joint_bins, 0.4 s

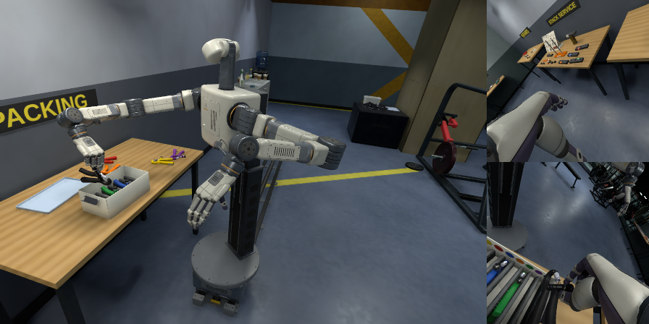R joints 80 21 -74 56 107 -90 -88, 621 -96 238, 9 -3 -100, -51 86 -8, 4, tips 15 33 125, 15 60 126, 7 44 69, -10 41 61, -21 40 55. L joints 105 108 -96 124 -103 65 -157, 400 479 303, 0 1 -100, -100 -8 0, 96, tips 15 12 123, 21 -106 124, 4 -106 125, -13 -107 122, -28 -104 102. Torso joints 750. Base. Camera 688 1000 767, -55 -71 -44, -81 58 7

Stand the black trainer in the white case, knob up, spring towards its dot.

105 165 132 192 110 193 144 0 128 127 128 128 128 128 128 128 126 128 129 126 127 128 126 128 128 128 129 128 128 129 255 128 128 128 128 128 128 128 128 128 128 128 128 128 128 128 128 128 128 128
